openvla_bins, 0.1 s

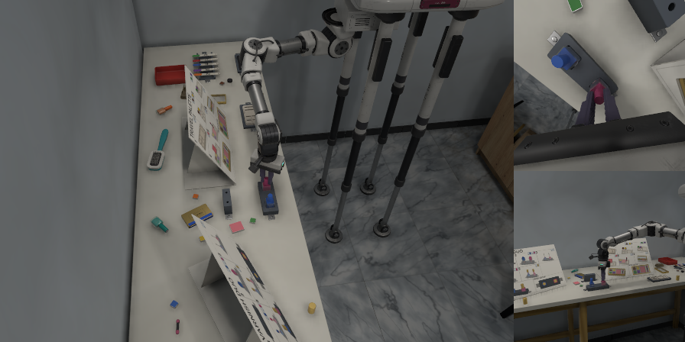R 35 31 1608, -1 67 74, -93 -28 24, 16. Base. Camera 1271, 1 -68 -74

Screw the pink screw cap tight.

128 128 128 128 137 138 1 128 128 128
